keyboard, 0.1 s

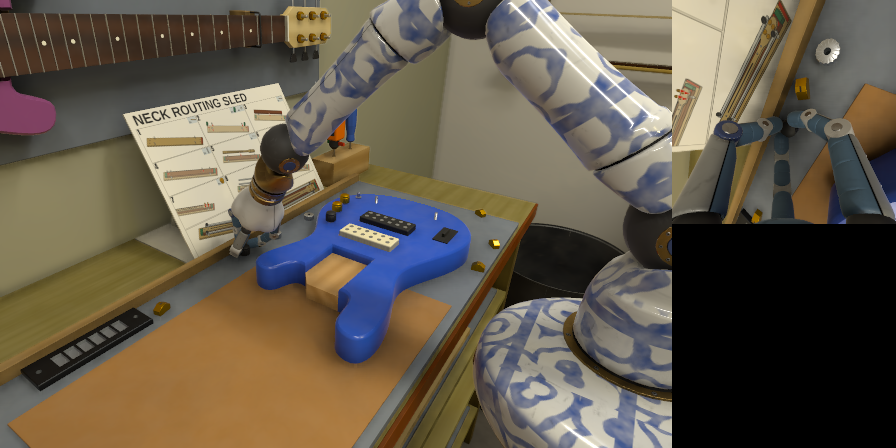R -164 422 738, -37 86 36, 62 51 -59, 13, tips 0 -11 143, 15 4 145, -15 5 145. Base. Camera 459, 1 45 89, 100 -3 0

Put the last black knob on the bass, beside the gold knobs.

> d1 s2 x12
